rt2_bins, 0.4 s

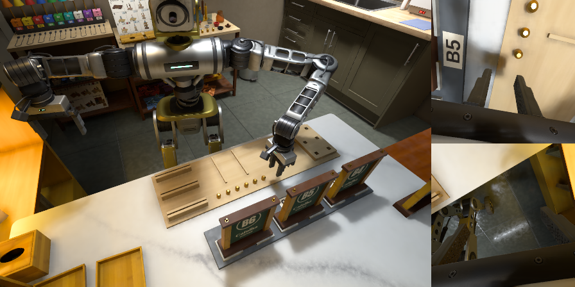R 249 -400 1032, 0 0 -100, 0 -100 0, 110. L 365 303 839, 0 0 -100, -97 -26 0, 36. Base. Camera 854 4 1512, -70 10 -71, 16 99 -1

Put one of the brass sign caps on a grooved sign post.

0 128 128 128 128 128 128 0 117 105 100 128 128 128 172 128 128 128
